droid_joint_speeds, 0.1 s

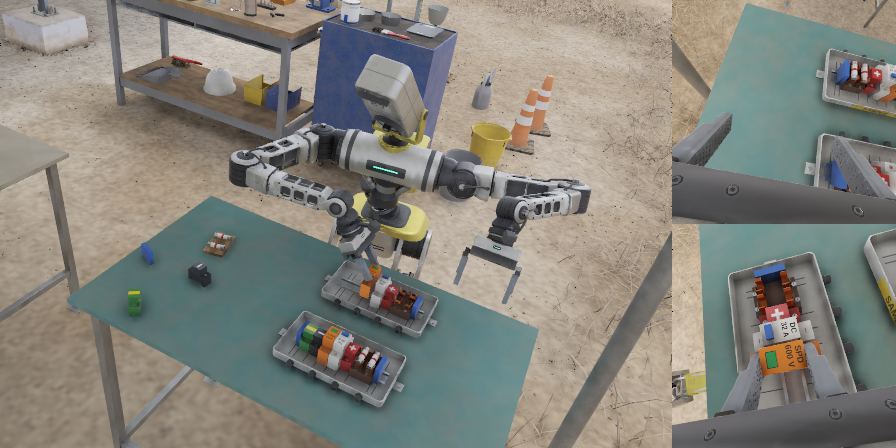R joints 91 29 -90 116 -93 55 7, 369 58 90, 8 57 -82, 99 -14 0, 44. L joints 8 97 8 127 84 -64 -146, 431 338 186, 64 -9 -77, -14 -99 0, 110. Torso joints 354. Base. Camera 1557 237 1067, -79 -20 -58, -32 94 12

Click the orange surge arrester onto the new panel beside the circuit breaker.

[-0.09, -0.01, -0.05, -0.02, -0.11, -0.06, 0.00, 0.69, -0.03, 0.04, 0.02, 0.01, 0.01, 0.03, 0.02, 0.00, 0.000, 0.000, 0.000, 0.00]
